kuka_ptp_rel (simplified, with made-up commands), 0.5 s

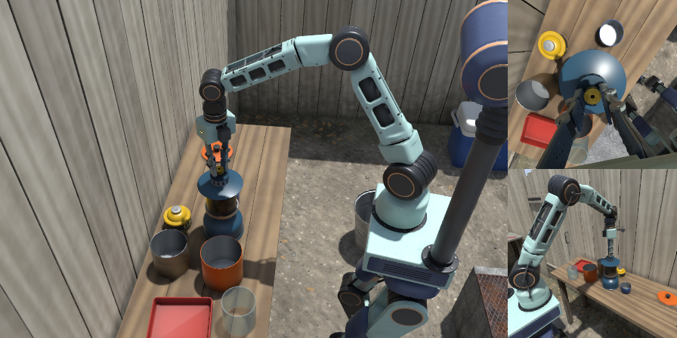R joints 22 31 31 89 -18 64 -130, 558 -1 284, 1 0 -100, -60 -80 0, 26. Torso joints 418. Base. Camera 147 981 1236, 22 -71 -67, -96 -29 -1

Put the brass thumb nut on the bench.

PTP_REL {A1 4.18, A2 1.15, A3 6.14, A4 0.18, A5 -3.76, A6 0.78, A7 -26.88}
GRIP(20.5)
